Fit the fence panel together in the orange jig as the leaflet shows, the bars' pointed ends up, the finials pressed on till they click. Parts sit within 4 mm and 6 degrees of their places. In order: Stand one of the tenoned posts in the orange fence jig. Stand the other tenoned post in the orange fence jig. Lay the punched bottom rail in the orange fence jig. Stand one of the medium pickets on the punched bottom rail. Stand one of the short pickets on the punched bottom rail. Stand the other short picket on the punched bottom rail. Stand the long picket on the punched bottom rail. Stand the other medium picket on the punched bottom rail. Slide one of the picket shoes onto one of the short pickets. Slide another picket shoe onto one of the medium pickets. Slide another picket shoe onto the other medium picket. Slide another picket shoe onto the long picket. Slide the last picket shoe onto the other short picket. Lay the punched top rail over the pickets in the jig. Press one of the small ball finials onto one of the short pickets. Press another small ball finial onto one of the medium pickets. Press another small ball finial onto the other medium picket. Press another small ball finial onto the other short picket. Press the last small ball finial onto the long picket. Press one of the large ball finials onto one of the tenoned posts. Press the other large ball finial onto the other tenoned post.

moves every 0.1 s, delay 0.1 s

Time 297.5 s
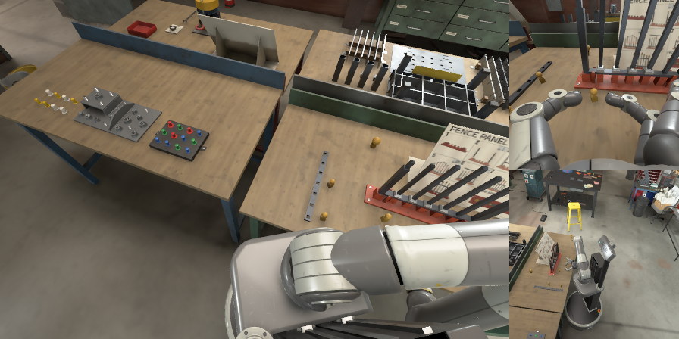C558 R622693307524529593596508473037t500468658i530625657m500529660r470625656e620579268 E490558

B471499553
B468498559
B465498564
B462498567
B460497572
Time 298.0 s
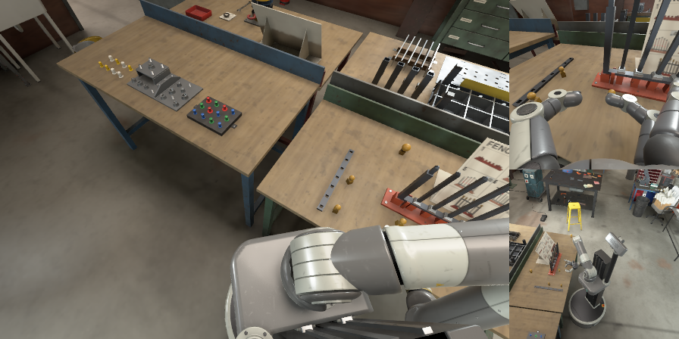C558 R622693307524529593596508473037t500468658i530625657m500529660r470625656e620579268 E490558

B459497576
B457497577
B456497579
B455496581
B454496583
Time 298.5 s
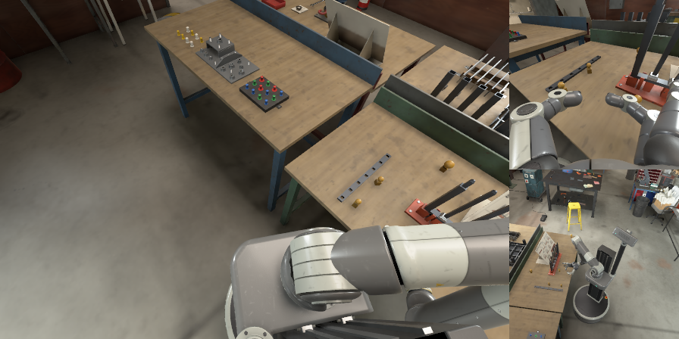C558 R622693308524529593596508472037t500468658i530625657m500529660r470625656e620579269 E490558

B454496581
B455496581
B455496580
R500500501 B456496578
B457497576
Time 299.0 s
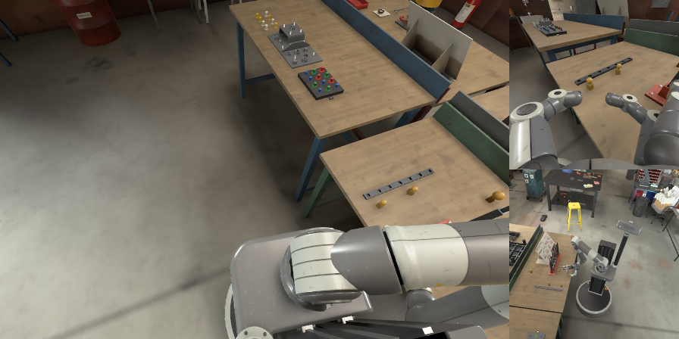C558 R622693307524529593596508472037t500468658i530625657m500529660r470625656e620579268 E490558

B459497573
B461497571
B464497567
B466497561
R500500500 B468497556
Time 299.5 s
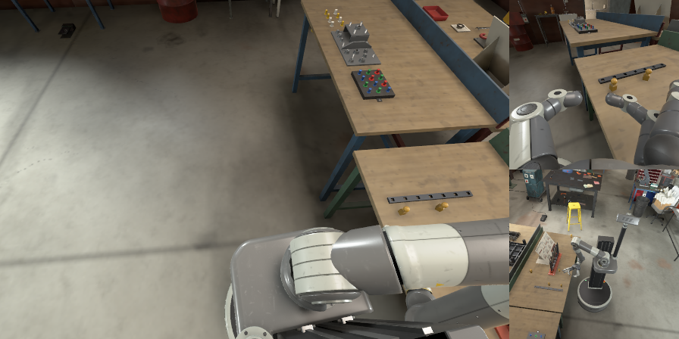C558 R622693308524529593596508473037t500468658i530625657m500529660r470625656e620579269 E490558

B471498550
B475498543
R500500500 B479498538
B482498532
B485499525
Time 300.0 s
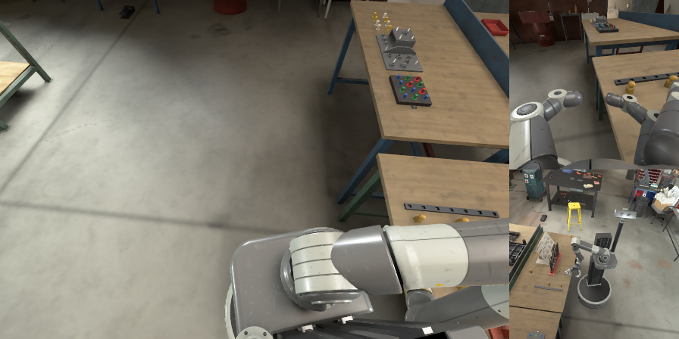C558 R622693307524529593596508473037t500468658i530625657m500529660r470625656e620579269 E490558

B489499518
R501500500 B494499512
R501500500
B497499499
B492499490
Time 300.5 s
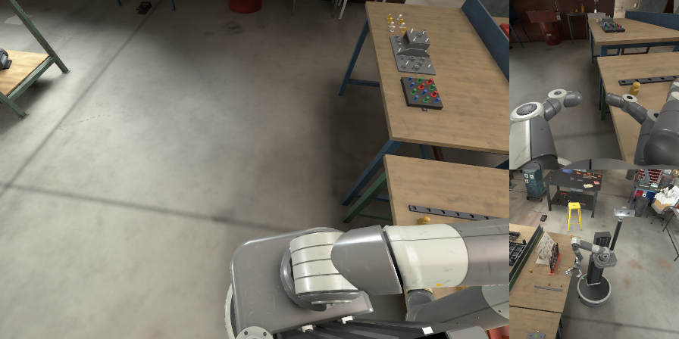C558 R622693307524529593596508473037t500468658i530625657m500529660r470625656e620579269 E490558

B486499477
R500500498 B480500463
B474500451
B469501440
R500499499 B464502430
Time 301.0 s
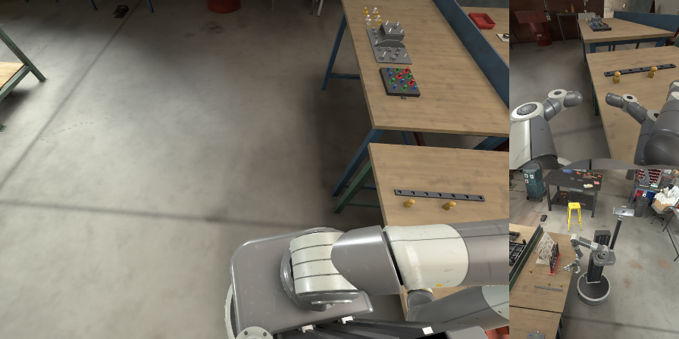C558 R622693307524529593596508473037t500468658i530625657m500529660r470625657e619579272 E490558

B460503424
R500500499 B457503420
R500500499 B455504416
B453505414
B452505414
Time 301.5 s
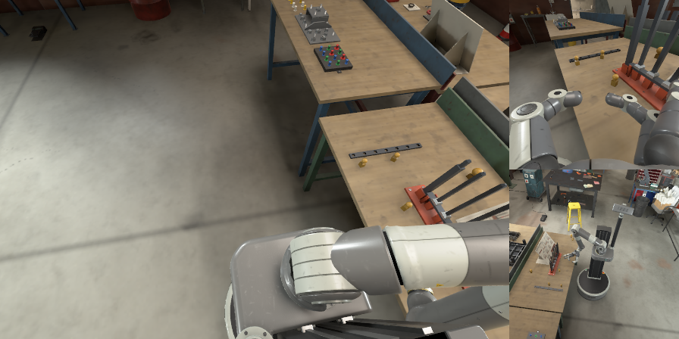C558 R622693307524529593596508473037t500468658i530625657m500529660r470625657e619579274 E490558

B452505417
B452505419
B454505423
B457504428
B461504436
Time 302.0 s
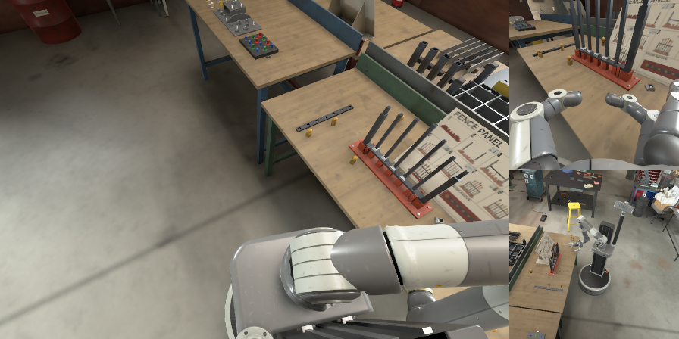C558 R622693307524529593596508473037t500468658i530625657m500529660r470625657e619579273 E490558

B464504442
B469503451
B474503462
R499500502 B480502471
B486502480
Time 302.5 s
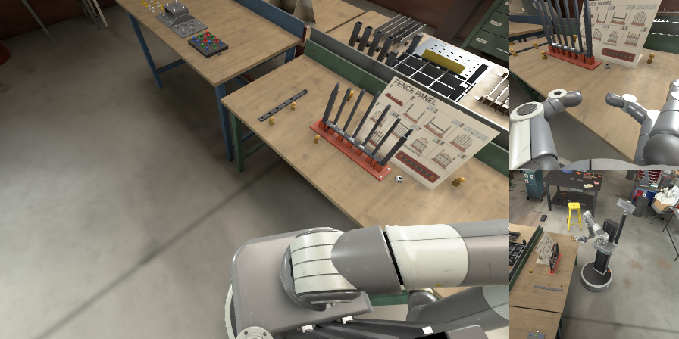C558 R622693307524529593596508473037t500468658i530625657m500529660r470625657e619579271 E490558

B493502489
hold
hold
R500500501
hold
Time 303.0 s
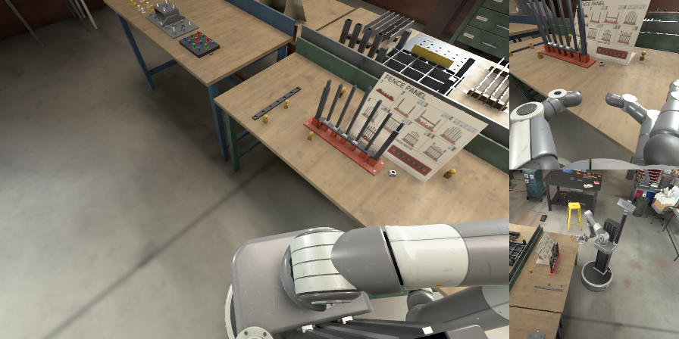C558 R622693307524529593596508473037t500468658i530625657m500529660r470625657e620579268 E490558

hold
hold
B500500500
R500496500e500496500
R500488500e500488500
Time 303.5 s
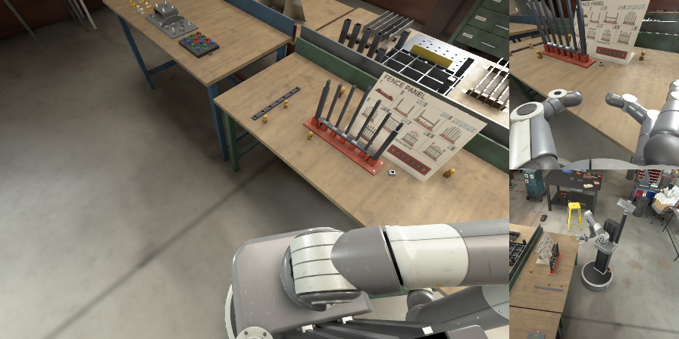C558 R622693307524529593596508473037t500468658i530625657m500529660r470625657e620579269 E490558

R500480500e499480500
R500476500e498475501
R500476500e498476501
R499479500e500479500
R500481500e501481500
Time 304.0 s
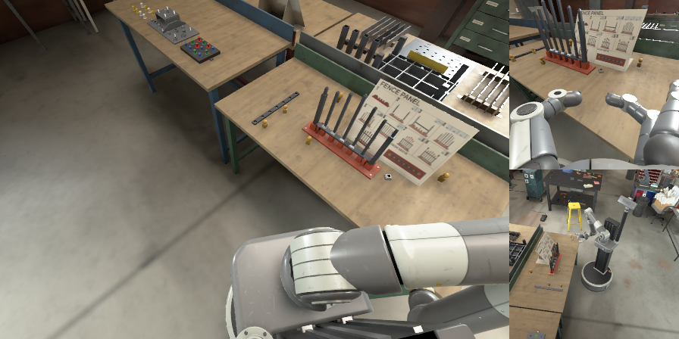C558 R622692307524529593596508472037t500468658i530625657m500529660r470625657e619578269 E490558

R500485500e503486499
Re503493499
R500499500
R500500500
hold
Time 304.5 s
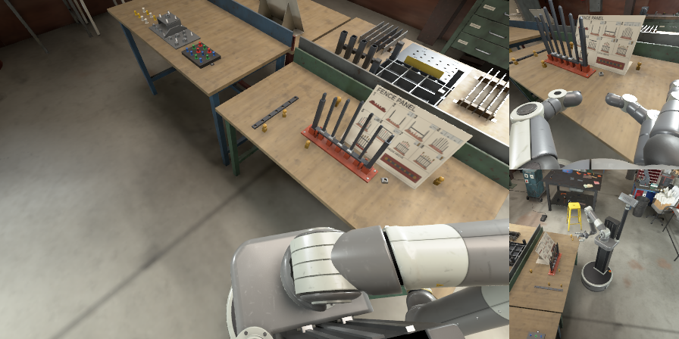C558 R622694307524529593596508473037t500468658i530625657m500529660r470625657e620579269 E490558

hold
R506495506498502501500
R513490514495505502500
R518486522492508503500e479466540
R523484527489510503500e469459548
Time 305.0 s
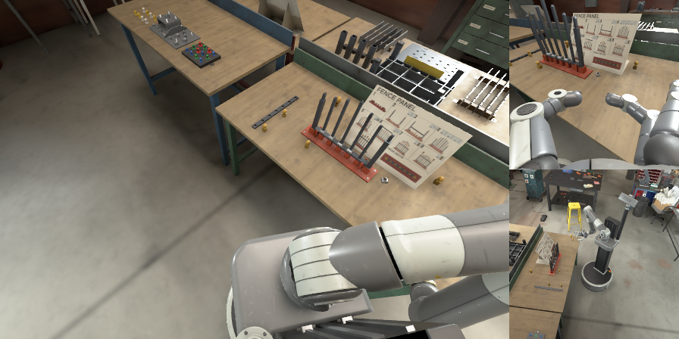C558 R626691311528534590594508467037t500468658i530625657m500529660r470625657e617574275 E490558

R526484528488512504500e461455545
R527485529487512505500e454456540
R527486528487513505500e450460538
R528490528487514506500
R529495528486515507500
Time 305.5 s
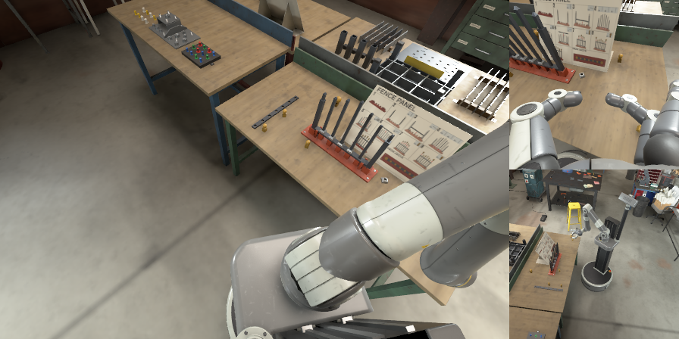C558 R641684326541555572584507446037t500468658i530625657m500529660r470625657e597553297 E490558

R528499527486515508500
R525503526486515509500
R522506525486515510500e472496525
R519507523488514510500e480501523
R514507519490513508500e491502512
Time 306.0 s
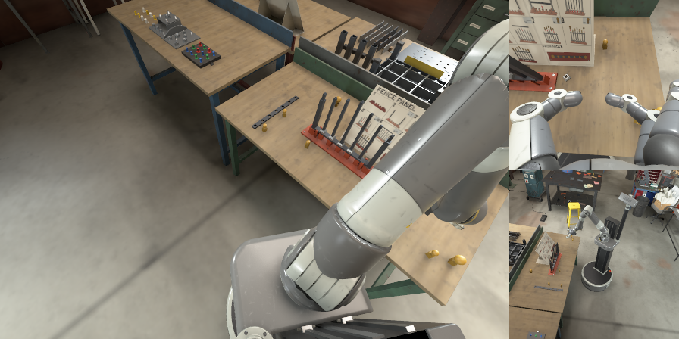C558 R655686340545577545566506425037t500468658i530625657m500529660r470625657e578545312 E490558

R510508516491511508500e503501500
R508509515491510508500e515501487
R505510511493507506500
R502507507496505504500
R502502506498504503500
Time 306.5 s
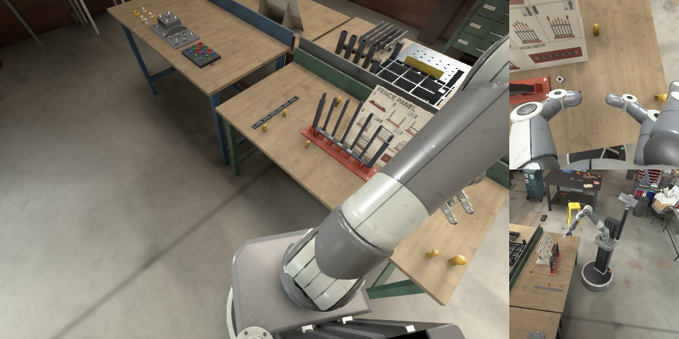C558 R659691347540588525550502414037t500468658i530625657m500529660r470625657e581546310 E490558

R502503506498503503500e532506458
R502504505498502503500e533510457
R502502506499503503500e528512463
R502499507499503502500e520510476
R500502506499503503500
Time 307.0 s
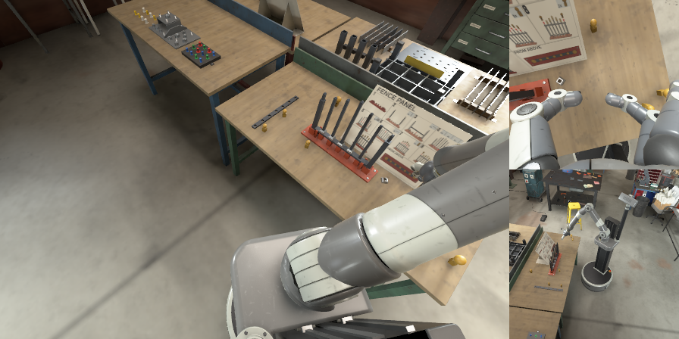C558 R660692350537591519544501410037t500468658i530625657m500529660r470625657e596550291 E490558

R500504506499503504500
R501504506498503503500
R501504506498503503500e510511497
R499508514497507507500e518522498
R498517523494513512500e525535509
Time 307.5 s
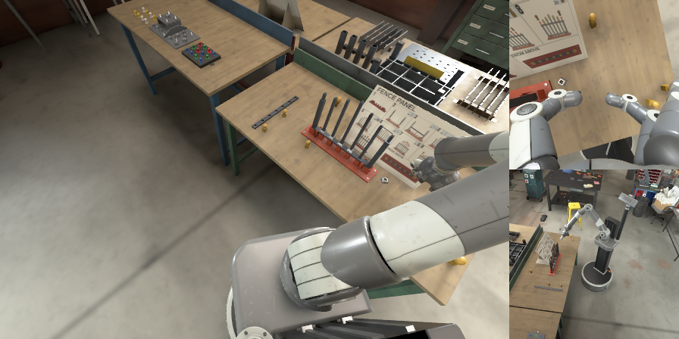C558 R661694354532594514538501407037t500468658i530625657m500529660r470625657e603555287 E490558

R495525532493516516500e526546523
R490532537494517519500
R486537538495518520500
R483542537496518519500
R483543534497515516500e510566531
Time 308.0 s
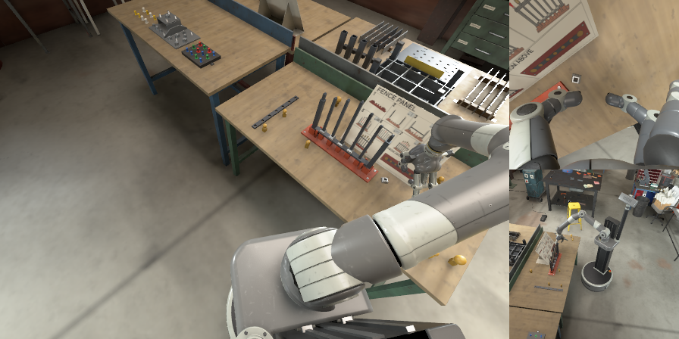C558 R655710372500600498507498400037t500468658i530625657m500529660r470625657e615581300 E490558

R487541526498511512500e508564517
R493535514500508508500e508555504
R497526506501504504500e506539498
R500515502e504522497
R499506501
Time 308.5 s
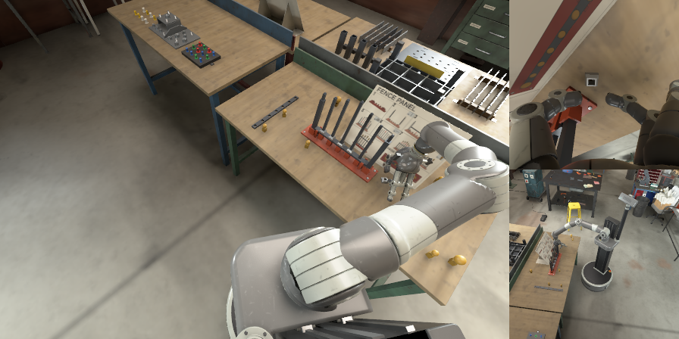C558 R649729381482598496491495401037t500468658i530625657m500529660r470625657e619613308 E490558

R500501500
hold
R501500500500501500500
hold
hold
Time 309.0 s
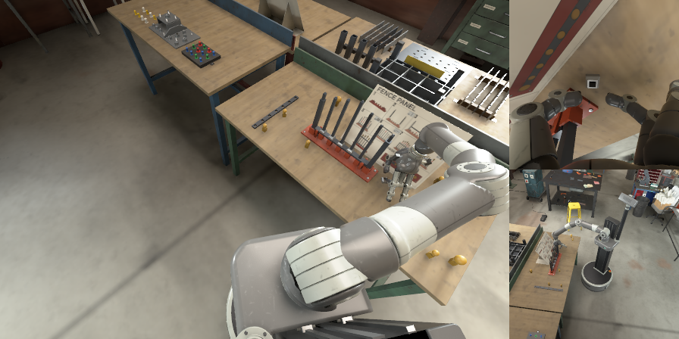C558 R650730381482598497491495401037t500468658i530625657m500529660r470625657e620614308 E490558

R499505500
R499511500
R500516500
R500517500
R500516500e502525494
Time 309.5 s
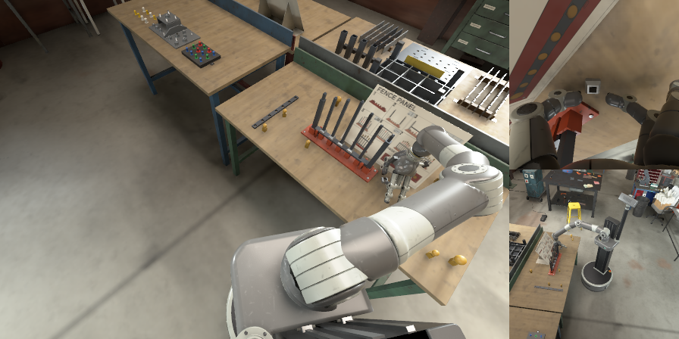C558 R650735381482598497491495401037t500468658i530625657m500529660r470625657e619618309 E490558

R500512501e502523491
R501507499e501510497
Re501502500
hold
R499502499499500500500
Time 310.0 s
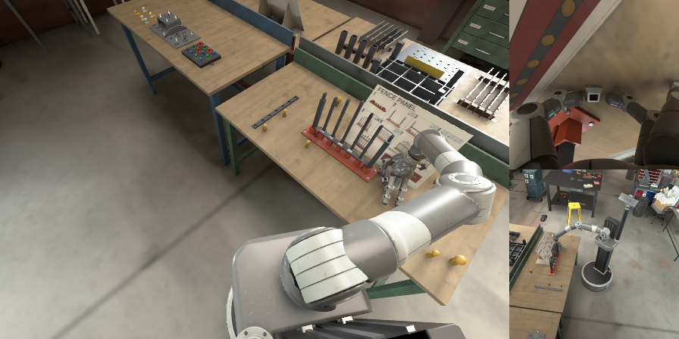C558 R650739382482598497491495401036t500469657i530625657m500529660r470625657e620625307 E490558

hold
Rt500503501m500496500
Rt500504501m500495500
Rm500495500
Rt500503501m500495500
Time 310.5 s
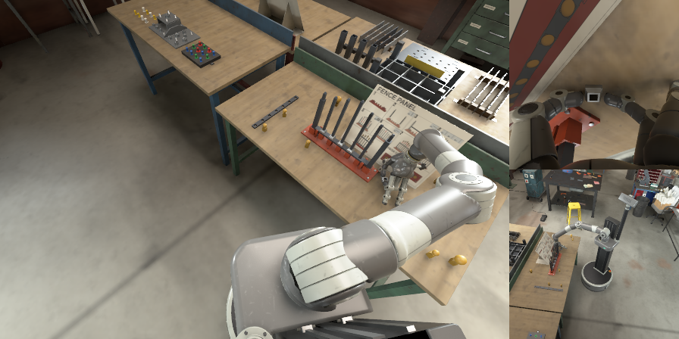C558 R650739382483598497491495401031t500471657i530625657m500525660r470625657e620625307 E490558

Rt500503501m500495500
Rm500495500
Rt500503501m500495500
Rt500499500m500499499
Rt500504498i500496503m500491495r500496503
Rt500510495i500493506m500482489r500493506
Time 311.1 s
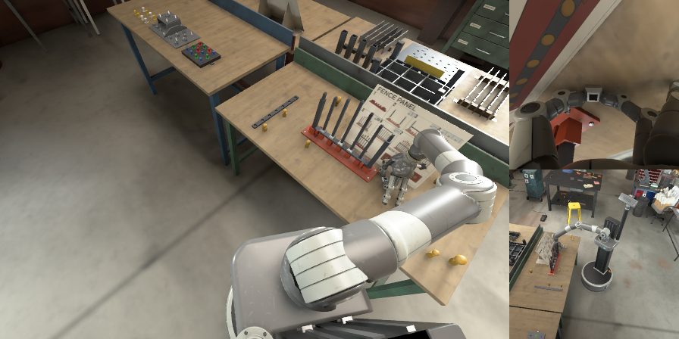C558 R650739382483598497491495401023t500474657i530625657m500520660r470625657e620625307 E490558

Rt500514493i500493506m500477486r500493506
Rt500513494i500492506m500480489r500492506
Rt500515494i500492506m500478489r500492506
Ri500492506m500477488r500492506
Rt500515493i500492506r500492505
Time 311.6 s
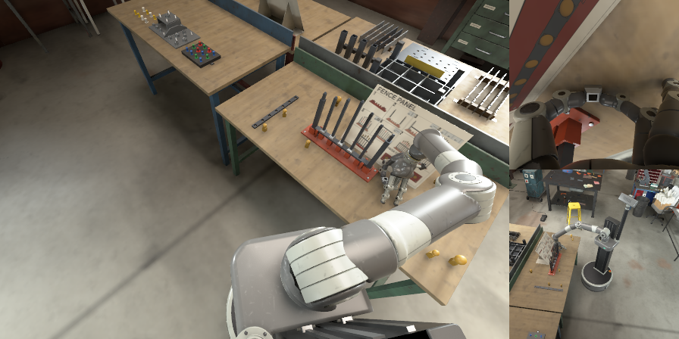C558 R650739382482598496491495401020t500475657i530617663m500518659r470614666e620625307 E490558

Ri500492505r500492505
R499498500i500492505r500492505
R499493500i500492505r500492505
R500489501t500515492i500492505m500477486r500492504
R500485501t500512494i500492505m500481490r500494503
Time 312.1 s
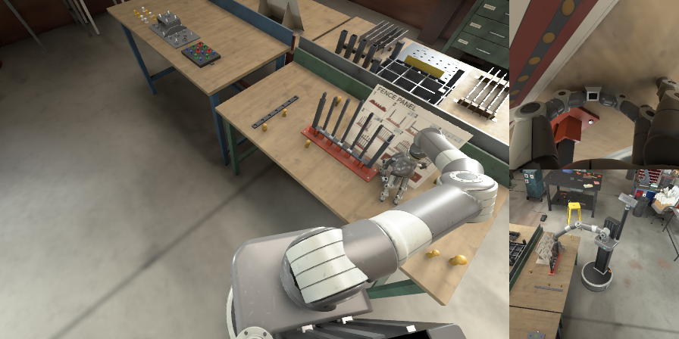C558 R649737381482598496491494401019t500475657i530609669m500518660r470602673e620624307 E490558

R500477501t500509496i500492505m500487493r500494503
R503468501t500507497i500492505m500490495r500494502
R510457505i500491504m500489494r500496501e502486496
R516451509i500495502m500490495e500492500
R521457513t500508495i500497501m500488493r500501500e496502512
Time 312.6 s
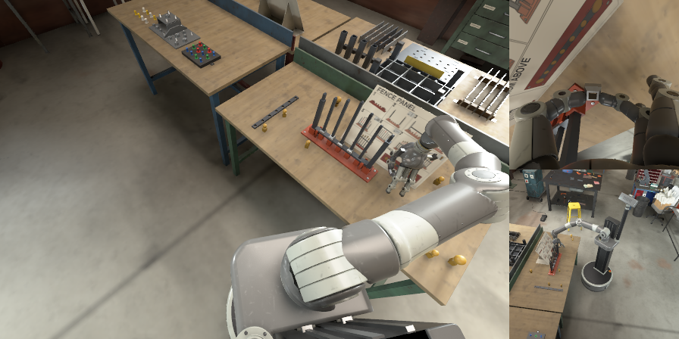C558 R653720383483598497491495401019t500475658i530597676m500518660r470593677e621617305 E490558

R523466517t500510495i500499501m500485492e491511522
R521467521t500512494m500483490r500501500
R511459525500499500500t500513493m500480488
R497451529500497500500t500515492i500499500m500478487e480500535
R483448529500492499500t500515491m500477486e481495529
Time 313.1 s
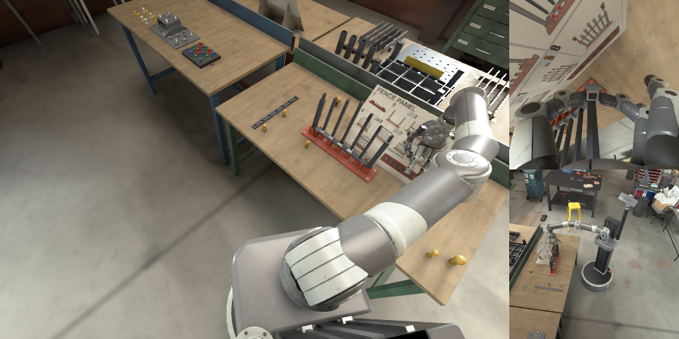C558 R662698394482598497492495400019t500475658i530595677m500518660r470594677e615617317 E490558

R474452527499488499500t500518491m500475485e484487525
R466452527499483500500e486482519
R461455524500480500500e487480515
R457461522500478500500
R454462520499477500500
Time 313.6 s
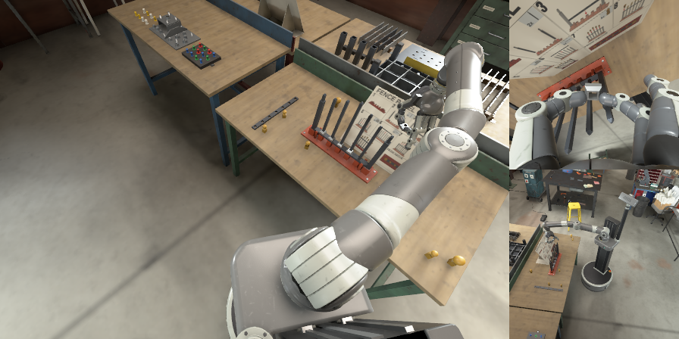C558 R645672409485598492521495402019t500476658i530594676m500518660r470594677e607610329 E490558

R450462519499479500500
R447466518500481501500
R447469516500482501500
R448472515499484501500
R452479513499486501500
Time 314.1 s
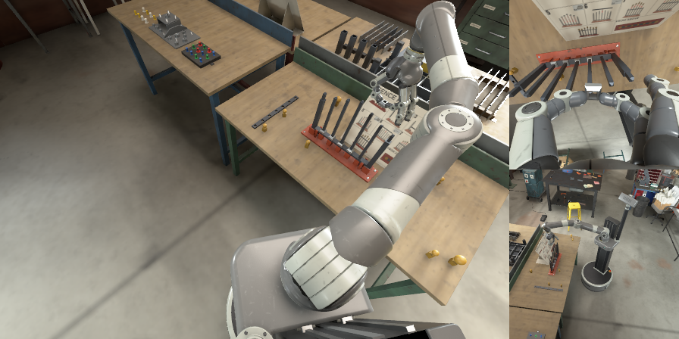C558 R618653419489598486556495417019t500476659i530594676m500518661r470594677e601598333 E490558

R460487511500488501500e490495508
R474498507500492501500t500516491m500476487
R487506503500496501500t500512493i500498501m500482491r500498500
R495506501t500509495i500497501m500487494r500497501
Ri500498501r500499500
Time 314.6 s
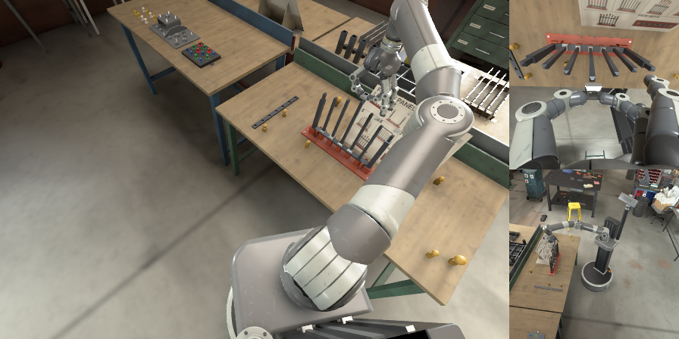C558 R602650423491598484568495427019t500476659i530594677m500518661r470593677e597596336 E490558

Ri500501500r500501500
hold
R500502500
R502509502502501499500
R503517502504501498500
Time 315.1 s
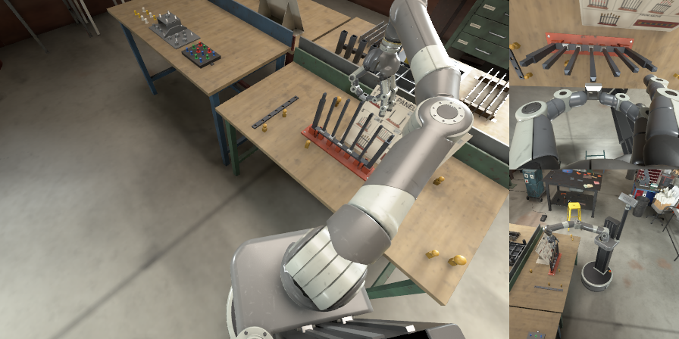C558 R602651423491598485568495427019t500476658i530594677m500518661r470593677e597596336 E490558

R503524501503501498500
R501525500503500497500t500510494i500500499m500485492r500501499e512515492
R499516500507500493500t500512493m500482490e518509483
R498504498512500488500t500511494m500483491e524501472
R498499496515500484500t500513493i500501500m500481489e524498469
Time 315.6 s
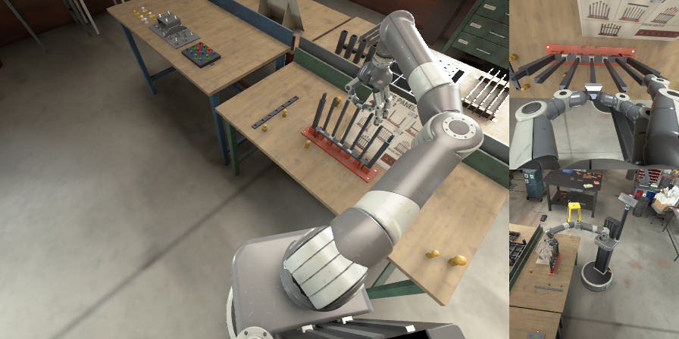C558 R603661423500600494567496426019t500476658i530594676m500518661r470594676e604602330 E490558

R498499497517500482500t500515492m500478487e522498469
R498500499518500481500t500515491m500477486
R498501498518500480500m500478487
R497501497518500480500t500516491m500475485e512500478
R497502498519499480500t500517490m500474484
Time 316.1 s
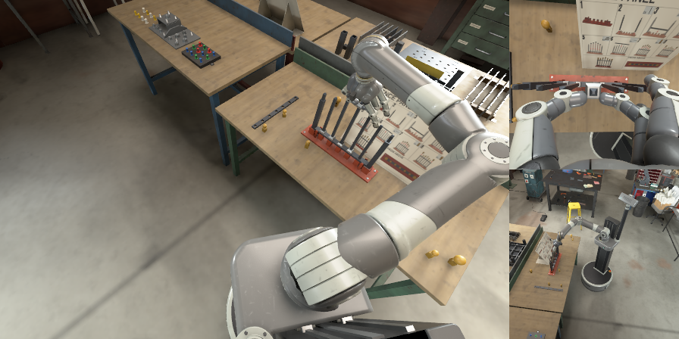C558 R603661423535590526565496424019t500476658i530595676m500518661r470594676e614600315 E490558

R498502498519500480500e507505488
R499503498518500480500
R499503499518500479500e501508501
R500504499518500479500
R500505499519500479500
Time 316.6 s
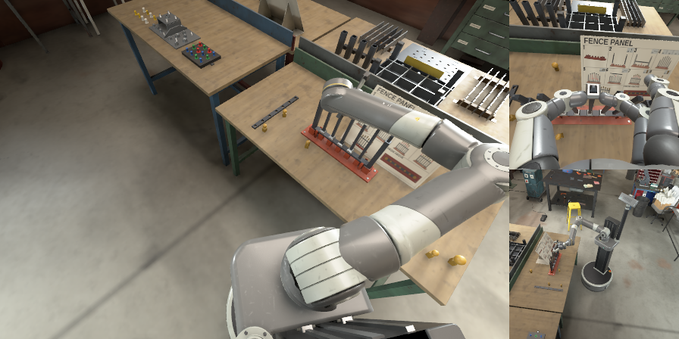C558 R603661423564557552565498424019t500476658i530595676m500518661r470594676e618603310 E490558

R500505499519500479500e496521513
R499504500517500481500e496527513
R500503500515501483500e495526514
R501501500507501491500
R501499500497501503500
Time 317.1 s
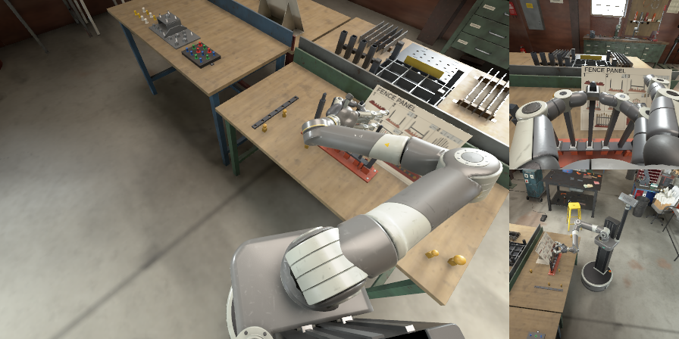C558 R602663423576515564564500423018t500476658i530595676m500518661r470594676e616614315 E490558

R501491500493500507500t500515491i500499500m500477486r500499501
R501479500494500506500t500513492m500479487
R504475496495500504500t500515491m500476486
R508479489497500503500t500516491m500475485
R518489477498499501500t500512493i500499501m500480489r500499500e511487469
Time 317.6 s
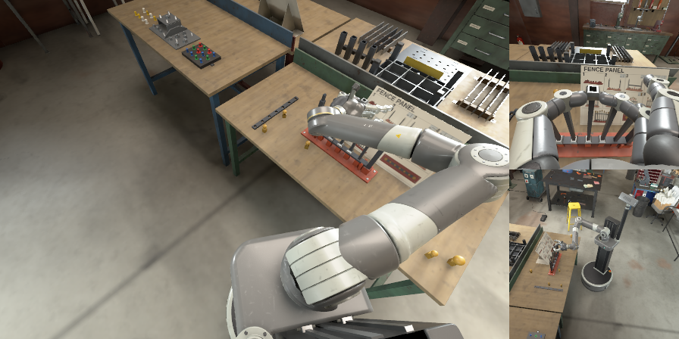C558 R604655422574528562564498424018t500476658i530593677m500518661r470594677e617606312 E490558

R528501466498498500500t500509495i500497501m500486493r500497501e516491454
R532508462499498499500i500499501r500499500e515491451
R530511464499498499500r500501500e511492455
R522513476t500508495i500502499m500487493e508498467
R515515487r500502499
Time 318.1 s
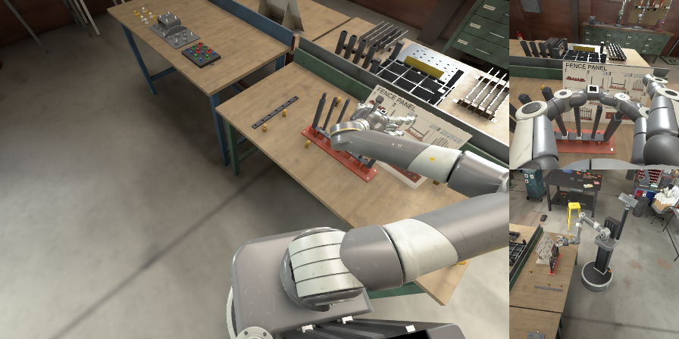C558 R618656404572530563567496426018t500476658i530593677m500518661r470593677e624598290 E490558

R507511496
R502504499500500500500
Rt500509495i500501500m500486492
R500500499t500508496m500487493
hold
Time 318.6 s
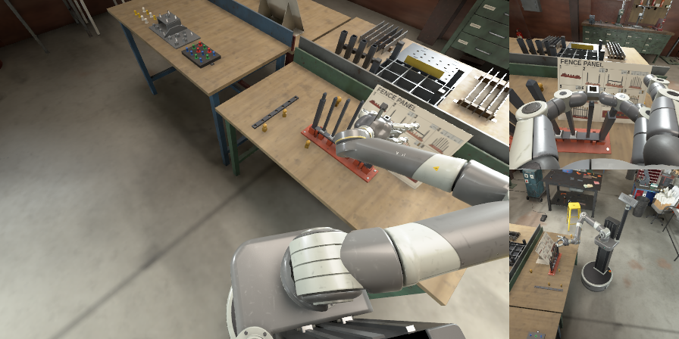C558 R620659402572529563567496426019t500476658i530594676m500518661r470594676e625599286 E490558

R500506501501501500500
R501514501502502499500
R501519501502502499500
R501519501502502500500
R500523500
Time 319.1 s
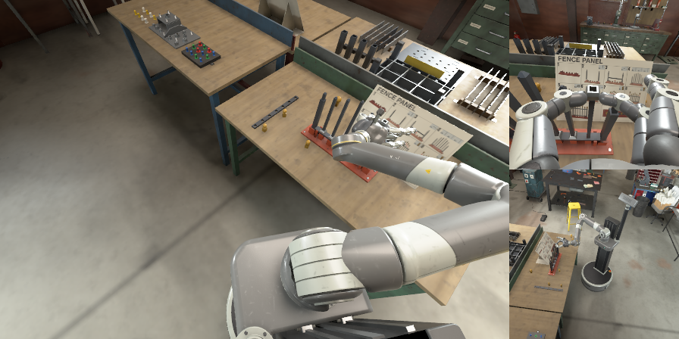C558 R621666402573528562565498424019t500476658i530594677m500518661r470594676e625604288 E490558

R500529500
R500536500e501527505
R500543500e500531507
R499549499
R500551499m500486492
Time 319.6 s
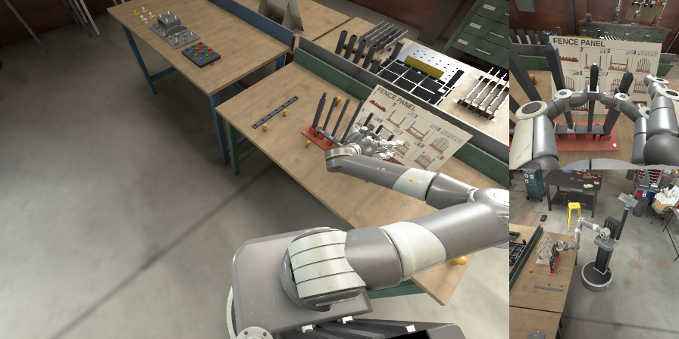C558 R621685403574527562565498424019t500476658i530594677m500518661r470594676e625617292 E490558

R500551499
R500550499t500510495m500483491r500501500
R499544500t500512494m500481489
R499537500t500513492m500478487
R500528499t500515491m500476485
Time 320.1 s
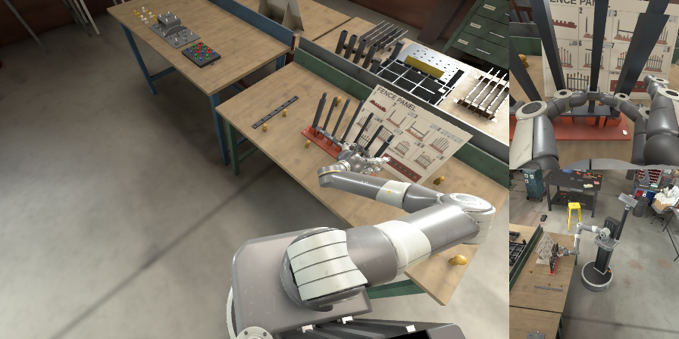C558 R621711402574527562565498424018t500476658i530594677m500518661r470595676e622634298 E490558

R500520499t500517490m500474483
R500511500r500499500
R500504500t500513493i500498501m500479488r500498501
Rt500509495i500496501m500484492r500495502
Rt500508496i500498501m500487493r500498501
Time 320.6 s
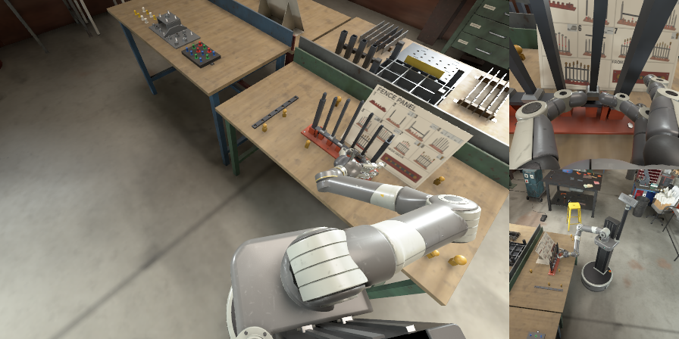C558 R621719402574527562565498424018t500476658i530594677m500518661r470594677e620640300 E490558

hold
Ri500502499r500502499
Rt500505497m500491495r500501499
R500500500t500501499i500499500m500498499r500499500
R500501500t500499500m500501500r500499501
Rt500497500m500503500
R500501500t500496500m500504500
